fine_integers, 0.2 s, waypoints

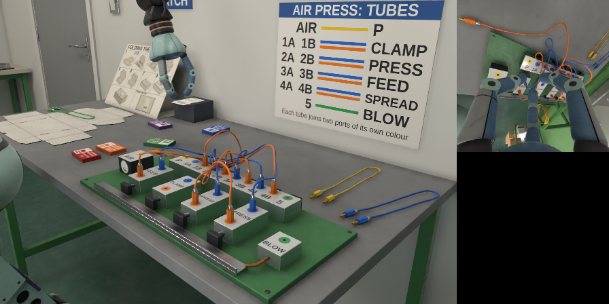R 354 -356 202, -3 -29 -96, -28 -91 29, 27, tips 0 -21 146, 19 11 146, -19 11 147. Base. Camera -435 -1025 406, 79 51 -34, 54 -84 0
35377,-35632,20164,28142,-4149,168,2697,0,-2085,14636,1899,1100,14642,-1873,1088,14655,0,0,0

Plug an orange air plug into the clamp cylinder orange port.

36749,-32964,20117,29798,-4221,226,2684,0,-2138,14642,1891,1113,14643,-1936,1085,14662,-6,-8,1
